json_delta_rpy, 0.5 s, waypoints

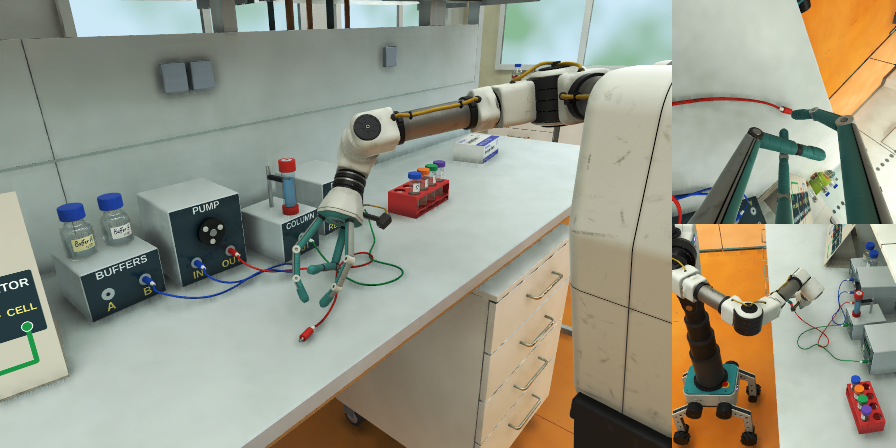R 494 8 50, -26 59 -77, -31 70 64, 49, tips 0 54 154, 17 10 199, -17 10 200. Camera -66 409 476, 72 -58 -38, -64 -77 -4

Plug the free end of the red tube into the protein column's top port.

{"arm": {"position": {"x": -6.9, "y": 17.3, "z": -14.6}, "rotation": {"roll": 0.0, "pitch": 0.1, "yaw": 2.2}, "thumb": {"thumb_x": 0.0, "thumb_y": 0.1, "thumb_z": 0.0}, "index": {"index_x": -0.1, "index_y": 0.0, "index_z": 0.0}, "middle": {"middle_x": 0.1, "middle_y": 0.0, "middle_z": 0.0}}}
